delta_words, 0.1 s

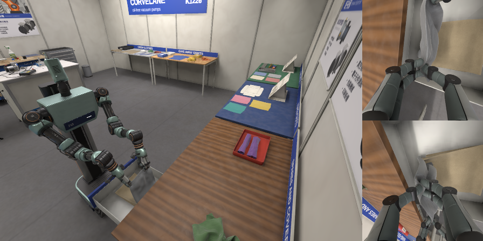R -335 872 625, 46 88 -9, -67 41 61, 0, tips 0 -8 143, 12 4 147, -12 6 146. L -259 871 744, 22 88 -43, -82 40 41, 0, tips 0 7 145, 12 -6 146, -12 -3 146. Base. Camera 1716, -1 55 84, 100 2 0

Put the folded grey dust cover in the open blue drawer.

R left 9 down 7 away 5 tipaway 2 tipleft 3t500521488i500479488m500482490 L left 9 down 7 away 6 tipaway 2 tipleft 2 open 1t500476485i500519491m500518490 B500500500
